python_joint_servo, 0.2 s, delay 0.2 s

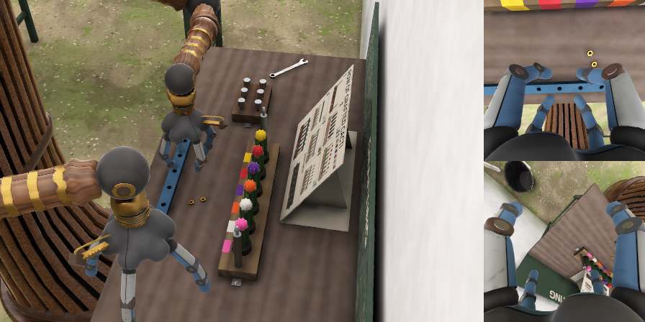R joints 86 94 -82 104 96 -97 -71, 558 -594 380, 0 0 -100, 0 100 0, 195, tips 0 -110 179, 109 0 179, 0 109 179, -109 0 179. L joints 32 63 -100 122 -119 96 43, 475 2 102, 0 0 -100, 68 -73 0, 72, tips 0 46 179, 46 0 179, 0 -45 179, -45 0 179. Torso joints 416. Base. Camera 858 -1196 1328, -13 69 -71, 99 17 -2
right.servo_j([1.503, 1.644, -1.427, 1.815, 1.677, -1.690, -1.247])
right.gripper.move(0.195)
right.move_thumb(0.000, -0.110, 0.179)
right.move_index(0.109, 0.000, 0.179)
right.move_middle(0.000, 0.109, 0.179)
right.move_ring(-0.109, 0.000, 0.179)
left.servo_j([0.564, 1.101, -1.752, 2.124, -2.071, 1.668, 0.758])
left.gripper.move(0.072)
left.move_thumb(0.000, 0.046, 0.179)
left.move_index(0.046, 0.000, 0.179)
left.move_middle(0.000, -0.045, 0.179)
left.move_ring(-0.045, 0.000, 0.179)
torso.move(0.416)
base.move(0.000, 0.000, 0.000)

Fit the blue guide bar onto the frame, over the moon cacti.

right.servo_j([1.502, 1.643, -1.429, 1.812, 1.675, -1.689, -1.249])
left.servo_j([0.715, 1.071, -1.918, 2.243, -2.168, 1.639, 0.814])
left.gripper.move(0.071)
left.move_index(0.045, 0.000, 0.179)
